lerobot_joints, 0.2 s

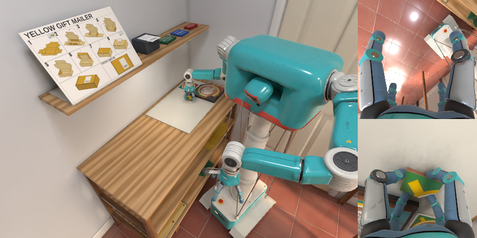R joints -34 18 51 86 38 -81 35, -30 -641 843, 0 -1 -100, -10 -99 1, 55, tips 0 -34 122, 29 0 123, 0 35 123, -28 0 122. L joints 70 38 -77 91 -101 80 -23, 462 139 1042, 0 0 -100, 0 -100 0, 126, tips 0 73 123, 73 0 123, 0 -73 123, -73 0 123. Torso joints 649. Base. Camera 851 364 1797, -45 -60 -66, -77 63 -5
{"right_j1.pos": -34.4, "right_j2.pos": 18.0, "right_j3.pos": 51.1, "right_j4.pos": 86.4, "right_j5.pos": 38.0, "right_j6.pos": -81.2, "right_j7.pos": 35.5, "right_grip.pos": 44, "right_thumb_x.pos": 0.0, "right_thumb_y.pos": -33.7, "right_thumb_z.pos": 122.5, "right_index_x.pos": 29.5, "right_index_y.pos": 0.0, "right_index_z.pos": 122.8, "right_middle_x.pos": 0.0, "right_middle_y.pos": 35.0, "right_middle_z.pos": 122.7, "right_ring_x.pos": -27.9, "right_ring_y.pos": 0.0, "right_ring_z.pos": 122.3, "left_j1.pos": 70.5, "left_j2.pos": 38.2, "left_j3.pos": -77.4, "left_j4.pos": 91.2, "left_j5.pos": -101.5, "left_j6.pos": 79.6, "left_j7.pos": -22.9, "left_grip.pos": 100, "left_thumb_x.pos": 0.0, "left_thumb_y.pos": 72.7, "left_thumb_z.pos": 123.1, "left_index_x.pos": 72.8, "left_index_y.pos": 0.0, "left_index_z.pos": 123.1, "left_middle_x.pos": 0.0, "left_middle_y.pos": -72.8, "left_middle_z.pos": 123.1, "left_ring_x.pos": -72.8, "left_ring_y.pos": 0.0, "left_ring_z.pos": 123.1, "t1.pos": 648.6, "forward.pos": 0.0, "left.pos": 0.0, "turn_left.pos": 0.0}

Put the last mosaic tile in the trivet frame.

{"right_j1.pos": -35.0, "right_j2.pos": 17.9, "right_j3.pos": 51.4, "right_j4.pos": 87.7, "right_j5.pos": 38.3, "right_j6.pos": -82.1, "right_j7.pos": 35.9, "right_grip.pos": 32, "right_thumb_x.pos": 0.0, "right_thumb_y.pos": -19.5, "right_thumb_z.pos": 117.9, "right_index_x.pos": 6.3, "right_index_y.pos": 0.0, "right_index_z.pos": 113.4, "right_middle_x.pos": 0.0, "right_middle_y.pos": 11.9, "right_middle_z.pos": 115.1, "right_ring_x.pos": -6.3, "right_ring_y.pos": 0.0, "right_ring_z.pos": 113.1, "left_j1.pos": 70.5, "left_j2.pos": 38.2, "left_j3.pos": -77.4, "left_j4.pos": 91.3, "left_j5.pos": -101.5, "left_j6.pos": 79.6, "left_j7.pos": -22.9, "left_grip.pos": 100, "left_thumb_x.pos": 0.0, "left_thumb_y.pos": 72.7, "left_thumb_z.pos": 123.1, "left_index_x.pos": 72.8, "left_index_y.pos": 0.0, "left_index_z.pos": 123.1, "left_middle_x.pos": 0.0, "left_middle_y.pos": -72.8, "left_middle_z.pos": 123.1, "left_ring_x.pos": -72.8, "left_ring_y.pos": 0.0, "left_ring_z.pos": 123.1, "t1.pos": 648.6, "forward.pos": 0.0, "left.pos": 0.0, "turn_left.pos": 0.0}
